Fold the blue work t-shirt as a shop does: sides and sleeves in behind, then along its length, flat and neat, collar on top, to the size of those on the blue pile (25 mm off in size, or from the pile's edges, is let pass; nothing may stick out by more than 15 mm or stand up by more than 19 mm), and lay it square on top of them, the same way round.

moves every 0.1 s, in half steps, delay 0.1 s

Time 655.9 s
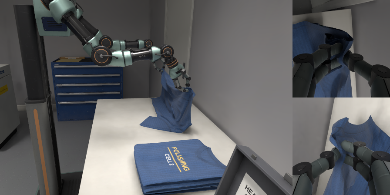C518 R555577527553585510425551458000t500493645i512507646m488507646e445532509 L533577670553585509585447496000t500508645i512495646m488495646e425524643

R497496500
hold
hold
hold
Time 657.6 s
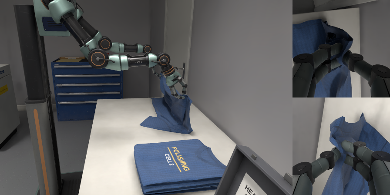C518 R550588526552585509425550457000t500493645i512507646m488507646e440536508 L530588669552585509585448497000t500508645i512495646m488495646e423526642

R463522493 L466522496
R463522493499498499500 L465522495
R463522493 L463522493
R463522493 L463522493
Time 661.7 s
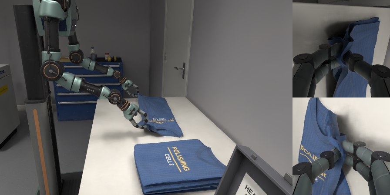C518 R499627518569572512439566455000t500493645i512507646m488507646e389549497 L482628661569572512572430506000t500508645i512495646m488495646e374549635

R483516497502500493500 L483516497493492493500
R486514497500500494500 L486514497495492491500
R490508498 L490508498
hold
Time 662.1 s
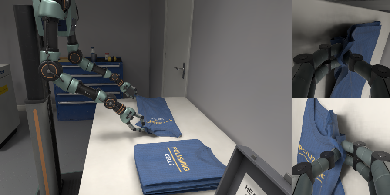C518 R496631517572568513442569456000t500493645i512507646m488507646e387549497 L479631660572568513567427513000t500508645i512495646m488495646e372549634

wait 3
R500498500
hold
hold
L500498500
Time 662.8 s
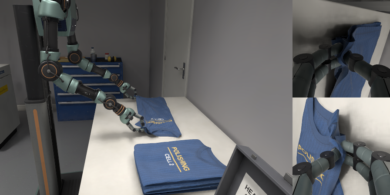C518 R495632517572568513442569456000t500493645i512507646m488507646e387549498 L479631660572568513566427514000t500508645i512495646m488495646e372549634

hold
hold
hold
R516482502500500503500 L513482502501504504500
R530466505500500506500 L530464505505508509500
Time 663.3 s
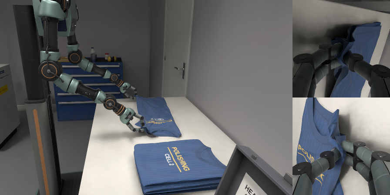C518 R495632517572568513442569456000t500493645i512507646m488507646e387549498 L479631660572568513566427514000t500508645i512495646m488495646e372549634

R538458505500500508500 L538456508508510512500
R538460505498500510500 L535460505508510512500
R538456505497500508500 L537456507507510510500
R535456505497500508500 L535456505507510510500
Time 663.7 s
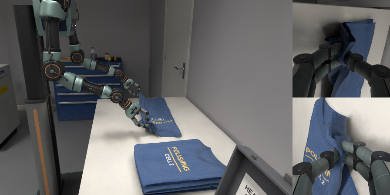C518 R504623518567573512438564455000t500493645i512507646m488507646e393549498 L487623662567573511573432504000t500508645i512495646m488495646e378549636

R535458505498500510500 L535458505507508510500
R537454507500500508500 L538456505507508510500
R539456507500500508500 L539454507504506510500
R545452507500500508500 L545450507501504507500
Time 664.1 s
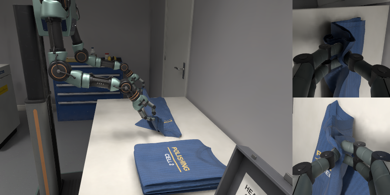C518 R511615520563577511434560454000t500493645i512507646m488507646e399549498 L495615663563577511578437497000t500508645i512495646m488495646e384547637

R548448507498502507500 L549450509501502507500
R546450509498502507500 L549450509500502508500
R545450510500500508500 L546448509500502508500
R541450508500500508500 L541450508500500508500
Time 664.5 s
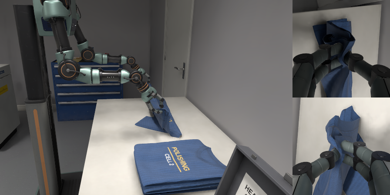C518 R521605521558581510430556455000t500493645i512507646m488507646e409548500 L505605665558581510582442495000t500508645i512495646m488495646e395544639

R531456504498500507500 L530456505498500507500
R517462501498500507500 L520460503500502506500
R499466499 L507466502501502504500
R482472498499500501500 L496472498
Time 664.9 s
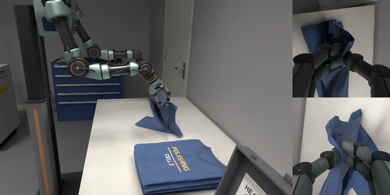C518 R529596523553584509427551454000t500493645i512507646m488507646e419546502 L513595666553584509585447494000t500508645i512495646m488495646e404540640

R469480496499498501500 L490478498
R466484496 L486484500501502501500
R468494495 L486492500
R469502496 L484502498
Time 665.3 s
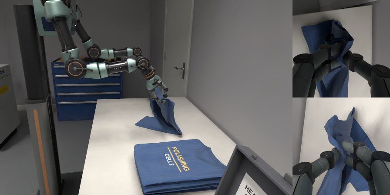C518 R524591522552585509427550453000t500493645i512507646m488507646e415547500 L512591666552585509585448493000t500508645i512495646m488495646e404540640

R469510496499498501500 L482512495
R472514496 L480514497
R482508498 L486508497
hold
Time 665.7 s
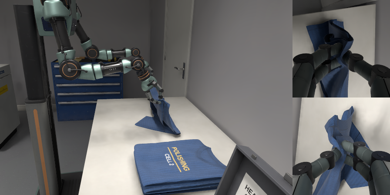C518 R517594521551585509427549452000t500493645i512507646m488507646e409548499 L508593665552585509586449493000t500508645i512495646m488495646e400542640

R499498499
L499498501
hold
hold
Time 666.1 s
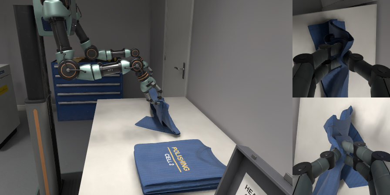C518 R517594521551585509427549452000t500493645i512507646m488507646e409548498 L508594665552585509585449493000t500508645i512495646m488495646e400542640

hold
R496496498
hold
hold
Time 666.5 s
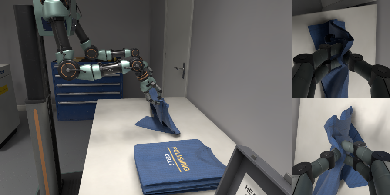C518 R517594521551585509427549452000t500493645i512507646m488507646e408548498 L508593666552585509585449493000t500508645i512495646m488495646e400542640

hold
L497496500
hold
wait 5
R489498500 L487498498
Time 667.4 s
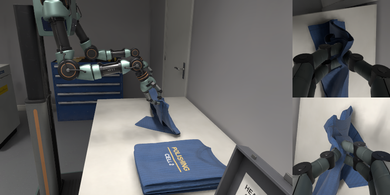C518 R517594521551585509427549452000t500493645i512507646m488507646e408548498 L507593666552585509585449493000t500508645i512495646m488495646e400542640

R477498499499498499500 L477498496
R470498498 L472498496500502500500
R472496496 L470496498
R473498495 L472498496
